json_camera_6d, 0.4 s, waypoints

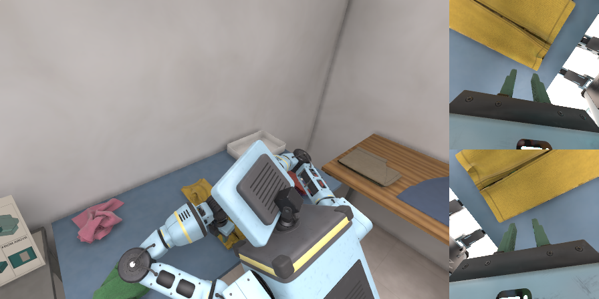R 115 283 1062, -13 81 57, -41 -57 71, 33. L -14 359 952, 5 76 65, 76 39 -52, 32. Base. Camera 911, 2 -82 -57
{"right": {"position": [0.115, 0.283, 1.062], "rotation": [-0.902, 0.145, -0.406, -0.412, -0.567, 0.713], "gripper": 0.033}, "left": {"position": [-0.014, 0.359, 0.952], "rotation": [0.647, -0.517, 0.561, 0.761, 0.392, -0.516], "gripper": 0.032}, "base": [0.000, 0.000, 0.000]}

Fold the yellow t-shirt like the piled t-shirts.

{"right": {"position": [0.121, 0.339, 1.035], "rotation": [-0.793, 0.267, -0.548, -0.598, -0.515, 0.614], "gripper": 0.033}, "left": {"position": [0.016, 0.387, 0.966], "rotation": [0.798, -0.404, 0.446, 0.602, 0.510, -0.615], "gripper": 0.032}, "base": [0.000, 0.000, 0.000]}
